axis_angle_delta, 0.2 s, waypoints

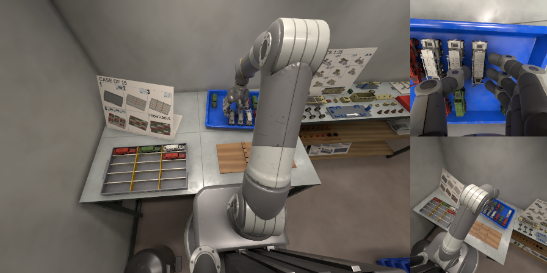R 611 -64 83, 0 4 -100, 14 99 4, 29, tips 0 -27 176, 30 25 178, 0 25 178, -30 25 179. Base. Head -5 57. Camera 10 151 770, 54 -4 -84, -8 -100 0

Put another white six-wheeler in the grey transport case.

position: 0.0 0.0 -0.3; rotation: -0.52 -0.70 -0.49 0.4; gripper: 2.9; thumb: 0.0 0.0 0.0; index: 0.0 0.0 0.0; middle: 0.0 0.0 0.0; ring: 0.0 0.0 0.0
base: 0.0 0.0 0.0
